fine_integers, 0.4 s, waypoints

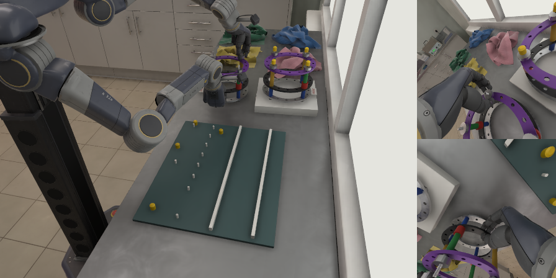R 495 211 52, 12 94 -31, -4 -31 -95, 0, tips 15 39 123, 23 54 125, 6 53 126, -10 43 56, -22 42 51. L 566 348 140, 0 0 -100, -45 -89 0, 19, tips 16 -28 125, 24 -61 126, 6 -63 125, -10 -41 60, -21 -40 54. Base. Camera 548 -823 641, -9 78 -62, 100 8 -4
49526,21095,5217,-18815,1128,-857,0,1478,3939,12338,2339,5365,12507,594,5264,12571,-1004,4348,5556,-2204,4165,5059,56632,34766,14010,30535,-7340,-42,1904,1599,-2805,12461,2423,-6148,12588,614,-6271,12541,-975,-4059,5973,-2105,-4040,5371,0,0,0

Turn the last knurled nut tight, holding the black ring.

49513,21132,5219,-18840,1150,-834,0,1767,6529,11142,2194,4464,12202,400,2808,10734,-1034,4286,5579,-2171,4164,5053,56606,34812,14033,25333,-18557,-9,398,1554,-3560,12273,2331,-5630,12480,609,-5993,12444,-978,-4142,5860,-2086,-4075,5289,-6,-3,4
